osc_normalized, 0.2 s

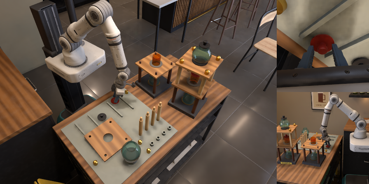R 435 -15 43, -20 -23 -95, 76 -65 0, 40. Camera 1094 -644 1082, -40 55 -73, 79 61 2

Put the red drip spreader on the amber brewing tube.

[-0.009, -0.007, -0.034, 0.000, 0.000, 0.000, 0.27]
